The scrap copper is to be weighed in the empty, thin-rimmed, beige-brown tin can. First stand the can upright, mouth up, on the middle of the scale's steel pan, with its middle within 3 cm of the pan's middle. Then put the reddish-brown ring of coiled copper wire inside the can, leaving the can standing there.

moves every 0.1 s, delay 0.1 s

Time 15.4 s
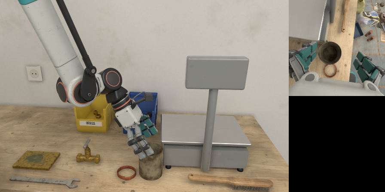C521 R505609422552585495493498400120e428465384

R499502508502483502500
R500505507502487502500
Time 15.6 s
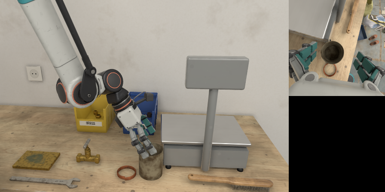C521 R505610424551586504509500400120e428465383

R501509506501491502500
R502517504500495501500
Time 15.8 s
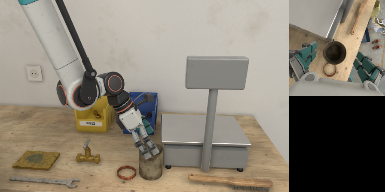C521 R505613426549587507515500401120e430466384

R502524501
R502524499
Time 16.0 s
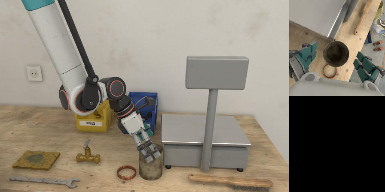C521 R506618426549587508516500401120e434470387

R501520499
R499511499
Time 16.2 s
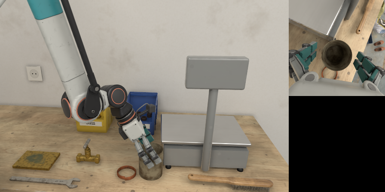C521 R507623426549587508515500401120e438474390

hold
hold
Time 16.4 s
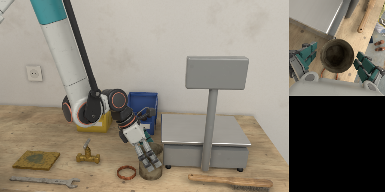C521 R506624426549587508515500401120e438475390

R499498499500500500460
R500499499500500500460
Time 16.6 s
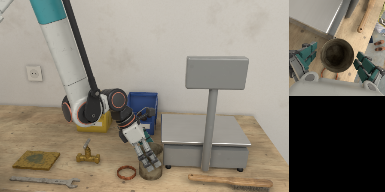C521 R506623426549587508515500401120e438475390

R500499499500500500460
hold
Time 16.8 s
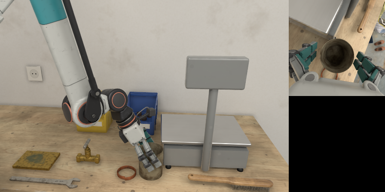C521 R507624426549587507515500401097e439475390

R499498499500500500460
R499498499500500500460
